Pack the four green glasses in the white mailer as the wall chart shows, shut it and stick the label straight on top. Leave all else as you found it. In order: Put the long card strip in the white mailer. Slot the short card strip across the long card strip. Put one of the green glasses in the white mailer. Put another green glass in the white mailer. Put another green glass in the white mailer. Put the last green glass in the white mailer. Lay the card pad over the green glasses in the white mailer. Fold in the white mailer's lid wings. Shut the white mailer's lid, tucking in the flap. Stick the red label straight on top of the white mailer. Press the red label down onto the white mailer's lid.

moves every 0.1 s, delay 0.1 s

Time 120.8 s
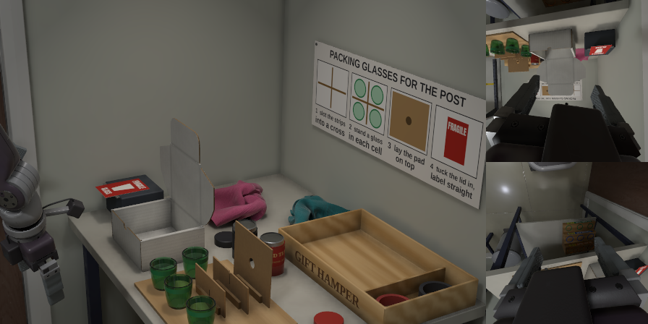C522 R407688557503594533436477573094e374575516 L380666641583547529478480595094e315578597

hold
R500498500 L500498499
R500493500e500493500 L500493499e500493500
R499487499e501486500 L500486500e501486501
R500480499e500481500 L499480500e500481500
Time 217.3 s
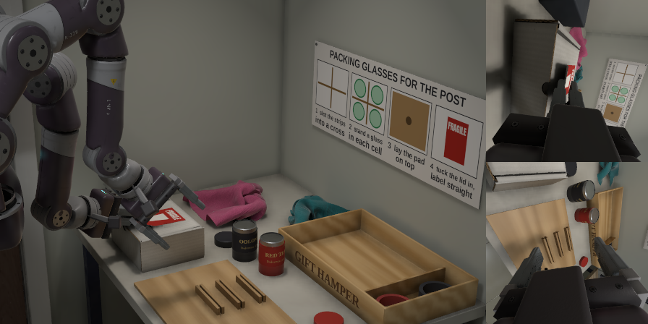C522 R468681600558575533566433534094e431569577 L440696644564536568533407518010e405607603

hold
L498498499
L492495496
L486493493
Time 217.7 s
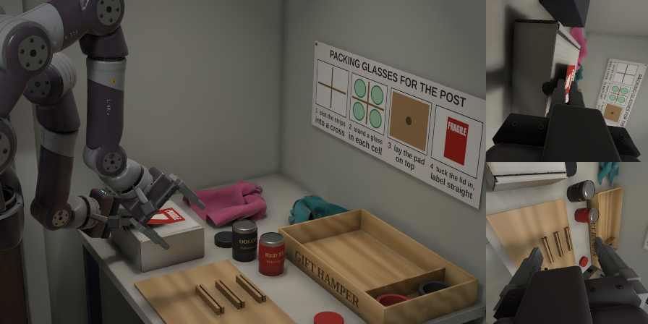C522 R468681600558575533566433534094e431569577 L438696643564536568533407518009e404606602

L484492491
L485493492
L491496495
L497498499
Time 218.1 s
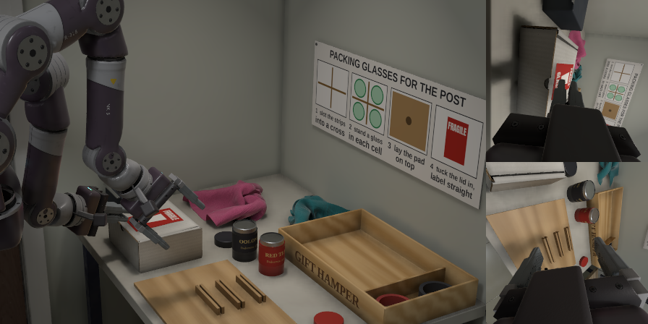C522 R467681599558575533566433534094e431569577 L433693640564536567533407518009e402604598

hold
hold
L502498501496503503491
L505496503492506506500
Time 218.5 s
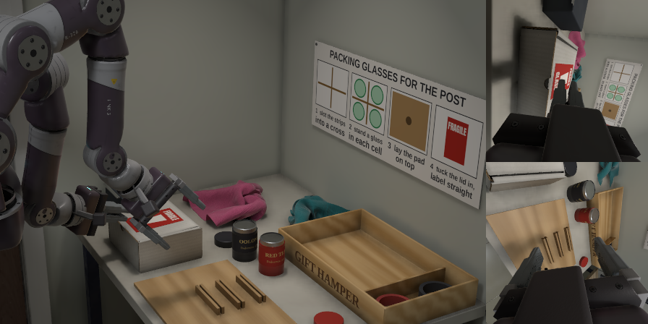C522 R468681599558575533566433534094e431569577 L433693640565539565535409520002e402602600

L509495506489508507500
L515496509488509508500
L527500516489509508500
L539504522490508507500
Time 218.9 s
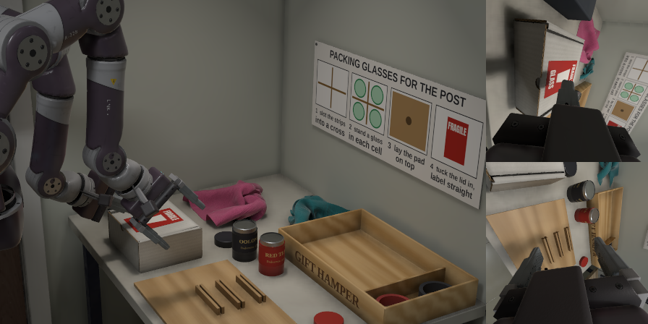C522 R468681600558575533566433534094e431569577 L441692645566556549549418529000e402591616

L542506524491507506500
L540506523492507505500
L527508517495504504500
L516511510498502502500
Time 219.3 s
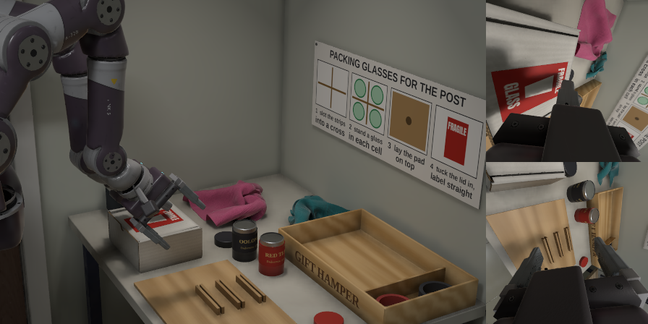C522 R468681600558575533566433534094e431569577 L458696655565566537558425532000e404590629

L507511503
L502509499
L500505499
L499504498
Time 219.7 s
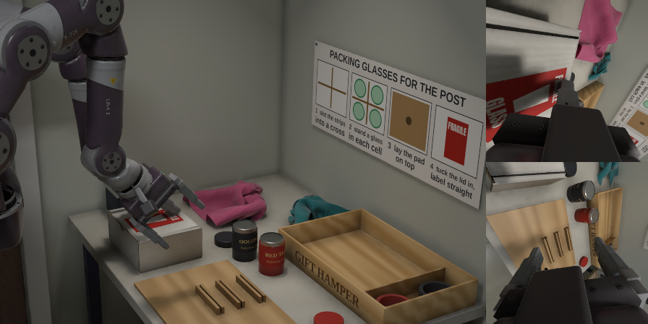C522 R467681599558574533566433534094e431569577 L460699656566566536558425532000e406594630

L499500498
L497497497
L491497494
L486498491
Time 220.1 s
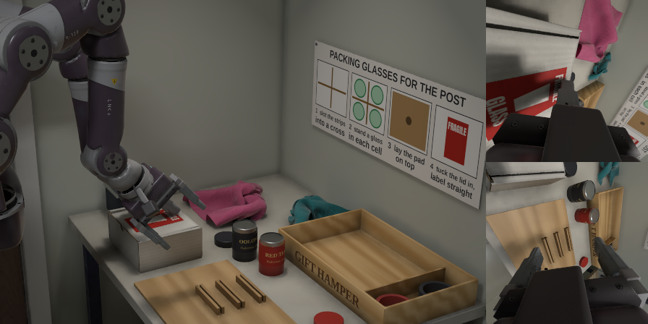C522 R468681600558575533566434534094e431569577 L459698655565567536559426532000e405592629

L489503493
L496506497
L499505499
hold
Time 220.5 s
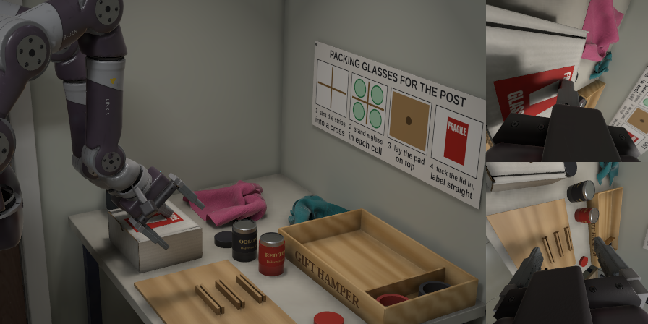C522 R467681599558574533566433534094e431569577 L456699653566566536558425532000e405593629

L498500499
L497497498
L491497495
L485498492
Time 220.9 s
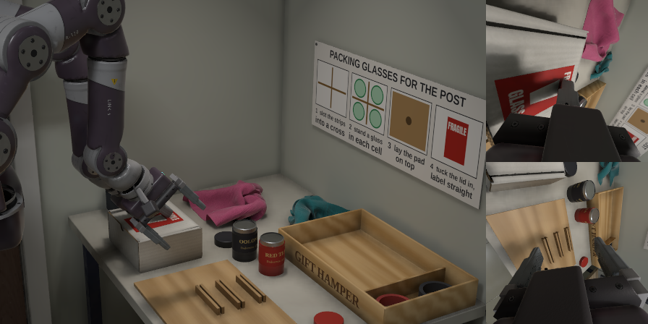C522 R468681600558575533566433534094e431569577 L454698652565567536559426532000e404592628

L489502494
L496507497
hold
hold
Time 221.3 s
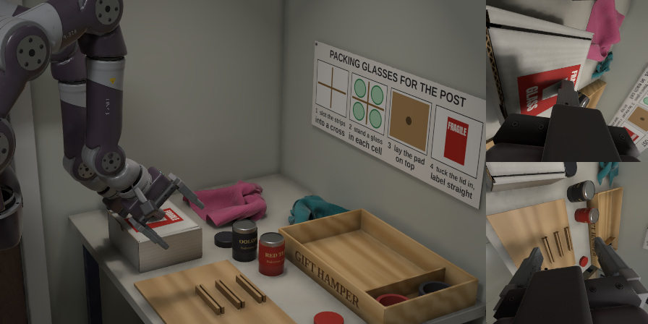C522 R467681600558574533566433534094e431569577 L452699651566566536558425532000e404593627

L499500499
L497497498
L491497495
L486499492
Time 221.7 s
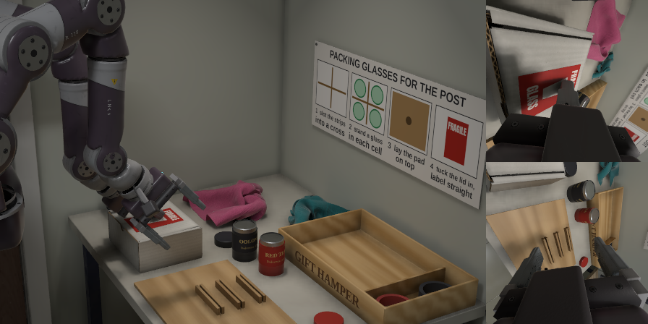C522 R468681600558575533566434534094e431569577 L450699650565567536559426532000e403591627

L489503494
L496506497
L499505499
L499504499
